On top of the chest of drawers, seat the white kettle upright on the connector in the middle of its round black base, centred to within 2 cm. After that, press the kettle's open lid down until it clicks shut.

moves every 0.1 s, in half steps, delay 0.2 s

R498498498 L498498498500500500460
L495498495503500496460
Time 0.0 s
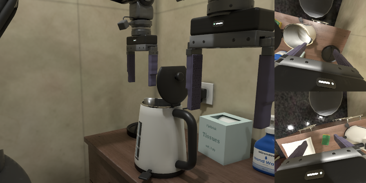C510 R536526336500600500445500584110e470443285 L506526434500600500445500584110e432452394

L488500486505500493460
L478500467508500487500
L471502445511500479460
L470504427514500474460
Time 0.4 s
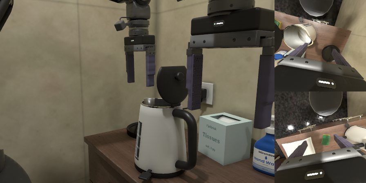C510 R536526336500600500445500584110e470443285 L504526432504600503445500584097e428450393

L476504414514500474465
L485508405514502476500
R500500500 L496512400514502476500
L508516404514500476500
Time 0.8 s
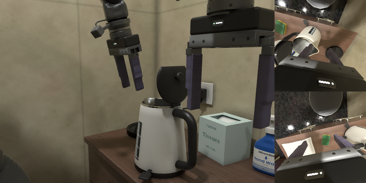C510 R536526336500600500445500584110e470443285 L499527416523596513446502584061e404446391

L519520406511500477500
L535526412511500477500
L548530420511500477500
L560536432511500477500
